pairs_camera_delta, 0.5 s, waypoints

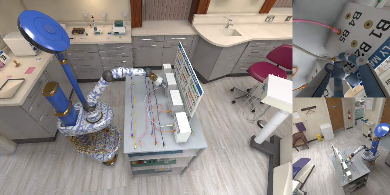R 181 -104 1359, 68 43 60, 73 -51 -46, 19, tips 0 28 102, 11 -5 143, -11 -6 143. Base. Camera 1968, 2 -66 -75

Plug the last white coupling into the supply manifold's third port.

position x=+9 y=-2 z=-2 rotation rx=+0.0 ry=+0.4 rz=-0.3 grip=-13 thumb thumb_x=+0 thumb_y=+0 thumb_z=-1 index index_x=-18 index_y=+3 index_z=-8 middle middle_x=+17 middle_y=+4 middle_z=-7 | base forward=+0 left=+0 turn_left=+0.0
